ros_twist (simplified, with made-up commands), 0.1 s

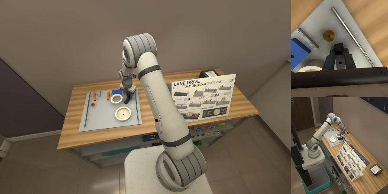R 598 174 31, 0 0 -100, -56 -83 0, 21. Base. Head -9 52. Camera -2 139 763, 61 -9 -78, -15 -99 0

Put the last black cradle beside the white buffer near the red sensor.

twist: {linear: {x: 0.002, y: 0.000, z: 0.117}, angular: {x: 0.00, y: 0.00, z: 0.00}}
gripper: {position: 0.010}
cmd_vel: {linear: {x: 0.000, y: 0.000}, angular: {z: 0.00}}
head: {pan: 0.00, tilt: 0.00}
